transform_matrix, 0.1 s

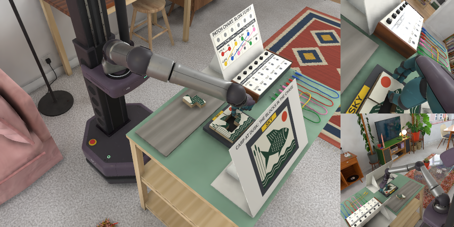R 624 180 791, -3 0 -100, -1 100 0, 25, tips 16 26 124, 24 67 125, 6 66 125, -10 43 56, -22 42 51. Base. Camera 955 -614 1725, -43 48 -76, 74 68 1
matrix: -0.999 -0.010 -0.031 0.624 -0.010 1.000 0.001 0.180 0.031 0.002 -1.000 0.791; gripper: 0.025; thumb: 0.016 0.026 0.124; index: 0.024 0.067 0.125; middle: 0.006 0.066 0.125; ring: -0.010 0.043 0.056; little: -0.022 0.042 0.051
base: 0.000 0.000 0.000

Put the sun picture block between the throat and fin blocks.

matrix: -0.999 -0.010 -0.031 0.623 -0.010 1.000 0.001 0.181 0.031 0.001 -1.000 0.787; gripper: 0.010; thumb: 0.016 0.039 0.122; index: 0.022 0.061 0.123; middle: 0.006 0.058 0.122; ring: -0.011 0.042 0.056; little: -0.021 0.042 0.051
